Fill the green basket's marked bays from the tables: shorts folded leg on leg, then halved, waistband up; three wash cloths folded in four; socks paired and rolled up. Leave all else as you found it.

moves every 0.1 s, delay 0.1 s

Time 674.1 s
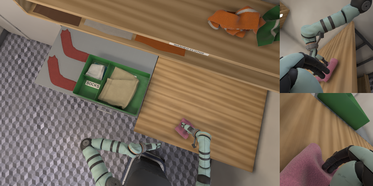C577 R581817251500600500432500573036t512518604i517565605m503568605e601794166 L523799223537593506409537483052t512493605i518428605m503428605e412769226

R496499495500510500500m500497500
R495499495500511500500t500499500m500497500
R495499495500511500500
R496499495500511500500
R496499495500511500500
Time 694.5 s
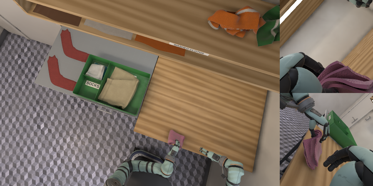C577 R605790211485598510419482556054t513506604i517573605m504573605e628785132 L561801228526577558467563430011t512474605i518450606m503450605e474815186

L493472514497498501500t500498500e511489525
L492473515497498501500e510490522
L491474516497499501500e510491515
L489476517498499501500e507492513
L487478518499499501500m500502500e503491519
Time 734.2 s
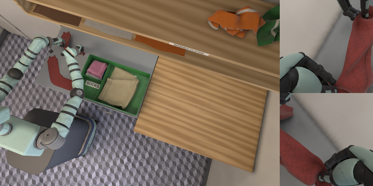C577 R379799403500600499525501597000t514542604i517556604m504551606e392761308 L342800417501600500431500428000t512468605i518457605m504458605e279769346

R494477503 L492476504
R492477502 L491478503
R490476501 L490477501
R489476500 L489477501
R488477500 L488477501
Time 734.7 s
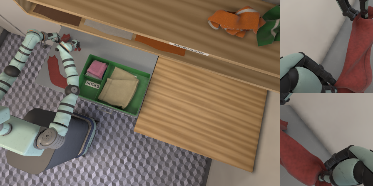C577 R375787406500600499525501597000t514542604i517556604m504551606e387753311 L338788420501600500431500428000t512468605i518457605m504458605e277763348

R487478500 L488477500
R487479499 L487478500
R487480498 L486480499500500501500
R486481497 L486481498
R486482496 L485481496
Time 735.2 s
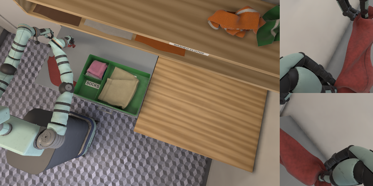C577 R368776407500600499525501597000t514542604i517556604m504551606e381745313 L331776421500600500431500428000t512468605i518457605m504458605e273759350

R485482493 L485482494
R483483491 L483483492
R483485489 L483485490
R483487488 L483487489
R484491488e499499500 L484490489
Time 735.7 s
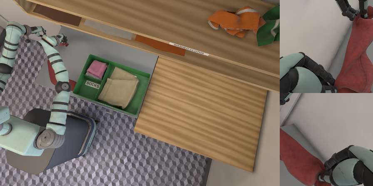C577 R359767404500600500525500597000t514542604i517556604m504551606e378742313 L321768419500600500431500428000t512468605i518457605m504458605e267759351

R485494488 L484494489
R486497487 L485497488
R486500487500500500500 L486499488
R487501487 L487501488
R489502487 L488502488
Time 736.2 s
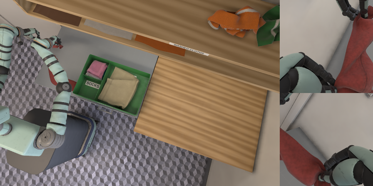C577 R351765399500600500525500597000t514542604i517556604m504551606e378745313 L313765414500600500431500428000t512468605i518457605m504458605e259763350

R494501491 L493501492
hold
L501498498
hold
hold
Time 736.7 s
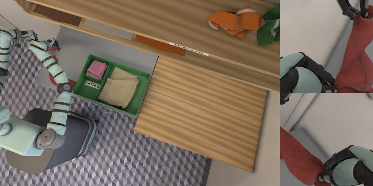C577 R347766396500600500525500597000t514542604i517556604m504551606e378747313 L309767410500600500431500428000t512468605i518457605m504458605e255766349

hold
hold
hold
hold
hold
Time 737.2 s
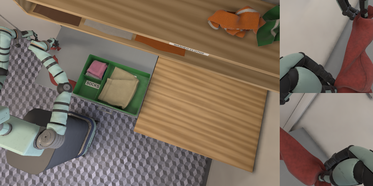C577 R347766396500600500525500597000t514542604i517556604m504551606e378747313 L309767410500600500431500428000t512468605i518457605m504458605e255766349

hold
hold
hold
hold
hold
